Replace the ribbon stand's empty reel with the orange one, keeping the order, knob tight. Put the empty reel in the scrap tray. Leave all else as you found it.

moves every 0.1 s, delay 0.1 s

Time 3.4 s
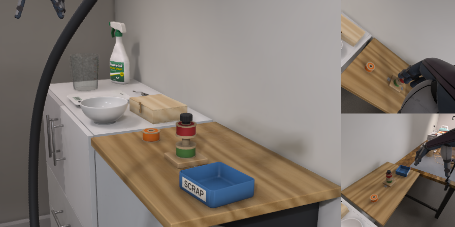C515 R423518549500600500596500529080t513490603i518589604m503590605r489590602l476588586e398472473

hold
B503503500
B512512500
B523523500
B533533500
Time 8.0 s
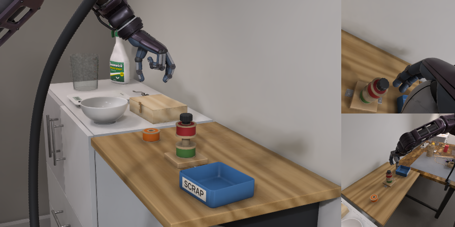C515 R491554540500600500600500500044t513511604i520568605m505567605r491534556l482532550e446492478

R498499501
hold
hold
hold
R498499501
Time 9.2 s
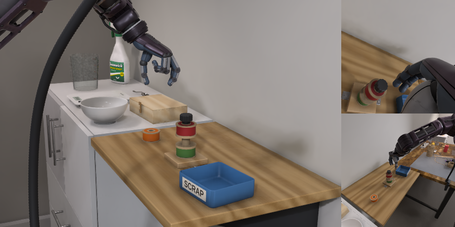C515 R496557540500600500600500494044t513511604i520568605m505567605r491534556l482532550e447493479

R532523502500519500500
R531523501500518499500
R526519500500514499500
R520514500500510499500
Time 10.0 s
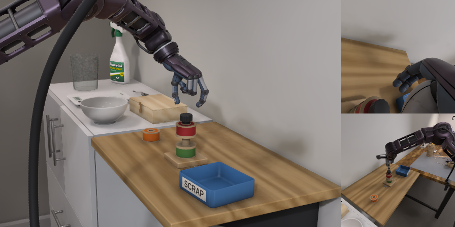C515 R513569540500600500593500464044t513511604i520568605m505567605r491534556l482532550e456504493

R498507501500505500500
R498514501500511500500
R497518501500514500500
R497517501499514500500t500505500i500495500m500495500
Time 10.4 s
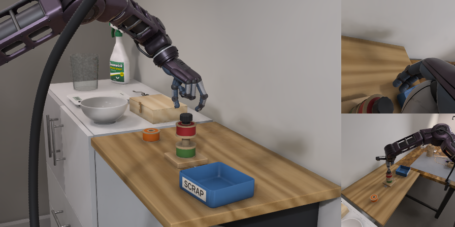C515 R512572540500600500591500458044t513511604i520568605m505567605r491534556l482532550e456506495

R497515501500512500500
R497511500500509500500t500505500i500495500
R497506500t500504500i500495500m500495500
Rt500504500i500495500
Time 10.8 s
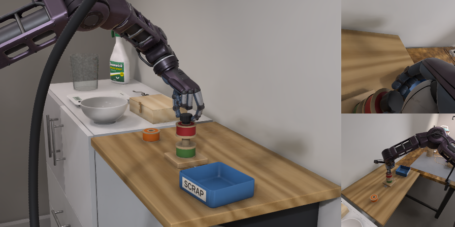C515 R512578540500600500583500444034t513516604i520563605m505562605r491534556l482532550e458509499

Rt500504500i500495500m500495500
Rt500504500i500494500m500495500
Rt500499500i500499500m500495500
R499500501t501511497i500494498m500496498r500500499l501500499
R499500501500496500500t502524493i499489496m499491496r500500497l501500498
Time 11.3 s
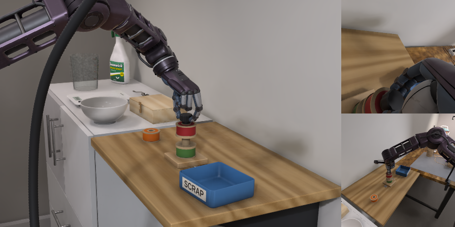C515 R512579540500600500582500443027t513517605i520558606m505557606r491534556l482532550e458510500

R499500501500492500500t503533488i498484495m499487494
R499499501500485500500i498485495l501500498
R499499501500477499500t503532488i498484495m500486495r500500498l501500498e503500477
R500499501500468500500r500500498e505504466
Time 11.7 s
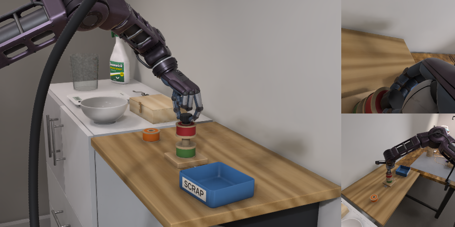C515 R512579540499600500588500452024t513520604i520557605m504556604r492534553l482532548e458509497

R500499501500461500500r500500498l500500498e508515455
R501499502500457500500e507520453
R501499503501456499500t494531487i498483494r500500498l500500498
R500499504501456500500
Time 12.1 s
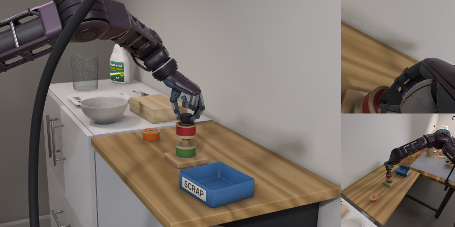C515 R512579539500600499600501504021t523521604i520557605m504553604r492533551l482533546e460513482

R500499505501456500500t489531487m501491495r500500498l500501498
R500499504500462500500
R500499502500471499500
R501499501500481499500t501531487i497486495m500487494r500501499l500501499
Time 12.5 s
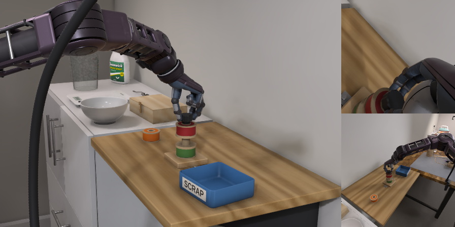C515 R512579540500600499584501554023t510520604i521555605m505556605r492533549l482533544e461519471

R501499501501488500500t504532487
hold
hold
Rt505532487r500501499l500501500
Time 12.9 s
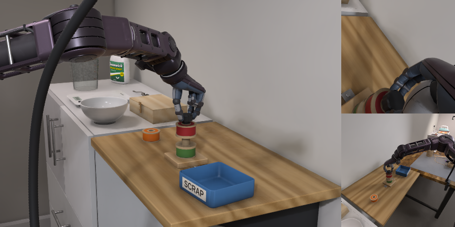C515 R512579540500600500575500566023t509519604i520555605m505556605r492534548l482534543e461521468

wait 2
R501498500t502517495i499493498m500493497
Rt499500500i500499500m500499500r500499500l500499500
Rt500498500i500502500m500502500
R501499501t499497500i500504500m500504500
R503499504t499497500i500505500m500505500
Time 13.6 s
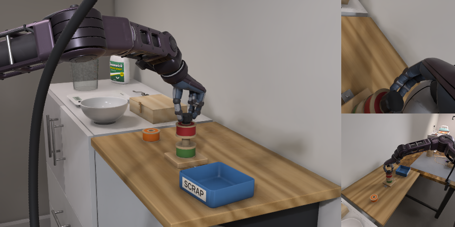C515 R512578541500600500575500566028t510516605i520557605m505557605r492534547l481534543e461521468

R505500507t499498499i500503500m500503500
R504500507
Rt499503499
Rt500506500
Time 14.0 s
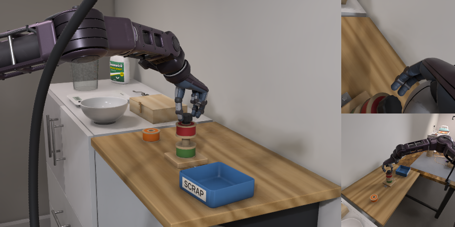C515 R514579542500600500575500566040t509508604i520560605m505561605r492534547l481534543e461522470

Rt500508500
Rt500509500
R503499499t500510499
R511499494t501511499
R508499487t500512499
R494500480t500513499
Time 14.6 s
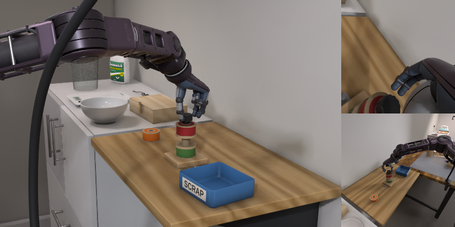C515 R515578541500600500575500566039t510509604i520560605m505561605r492534547l481534543e462523470

R482500486e492492480
R480499501t501499500r500500502l500500501
R482499515t502496501i500499500m500501500r500501504l501498502
R479499521t502495501l501498502
